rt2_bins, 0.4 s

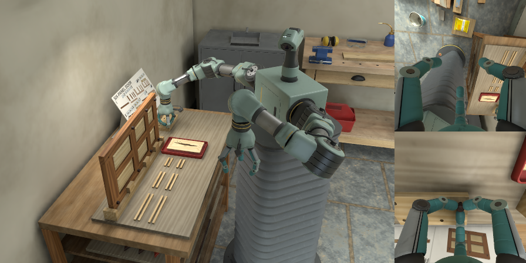R 385 -642 868, 0 0 -100, 90 43 0, 11, tips 0 -14 133, 12 7 134, -12 7 134. L 372 290 1236, 0 0 -100, 100 0 0, 80, tips 0 48 146, 41 -24 147, -41 -24 147. Base. Camera 823 1202 2012, -27 -80 -53, -94 33 -3

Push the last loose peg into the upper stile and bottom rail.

0 127 128 132 128 128 128 255 128 132 126 124 126 124 132 125 124 128 128 128 128 128 128 112 128 128 128 128 128 128 128 128 128 128 128 128
